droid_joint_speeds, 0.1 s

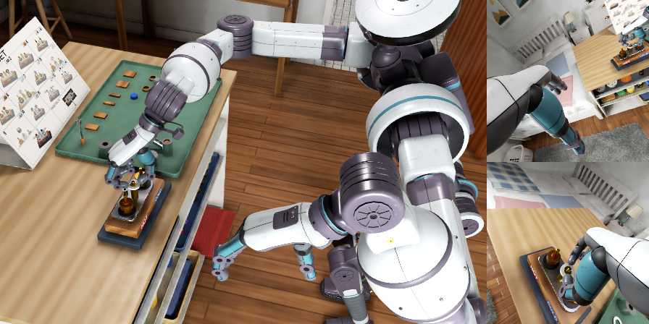R joints 119 9 -83 85 60 -69 55, 791 255 950, -5 9 -99, 90 44 -1, 13, tips 24 34 134, 26 79 136, 9 55 81. L joints 15 78 72 104 87 -108 3, 451 679 1229, 1 0 -100, -100 0 -1, 119, tips 21 14 152, 30 -130 154, 6 -130 154. Torso joints 351. Camera 505 1171 1927, 0 -73 -68, -100 -6 6

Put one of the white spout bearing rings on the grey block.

[-0.01, 0.02, -0.01, 0.03, -0.06, 0.02, 0.02, 1.00, 0.000, 0.000, 0.000, 0.000, 0.000, 0.000, 0.000, 0.000, 0.000, 0.00, 0.00, 0.00, 0.00, 0.00, 0.00, 0.00, 0.00, 0.000, 0.000, 0.000, 0.000, 0.000, 0.000, 0.000, 0.000, 0.000, 0.000]
